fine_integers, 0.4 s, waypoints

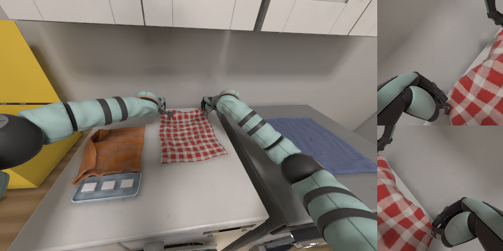R 780 -180 128, 37 6 -93, 91 16 37, 0, tips 13 37 102, 18 48 104, 3 47 103. L 781 29 128, 37 -6 -93, -91 16 -37, 0, tips 13 -35 103, 18 -46 105, 3 -46 104. Base. Head -8 22. Camera 246 -13 473, 76 -13 -63, -13 -99 4
77977,-17958,12804,18450,21916,4258,0,1274,3727,10199,1843,4776,10393,346,4726,10349,78099,2927,12775,-18384,21952,-4240,0,1330,-3541,10301,1755,-4642,10490,338,-4593,10427,0,0,0,-1386,3854

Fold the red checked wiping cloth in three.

76985,-18063,14033,18283,21722,4579,0,1432,4612,9821,1760,4063,10117,355,4641,10350,76894,3014,13986,-18266,21802,-4457,0,1406,-4726,9803,1670,-3834,10123,379,-4300,10322,5,-4,-1,-1388,3854
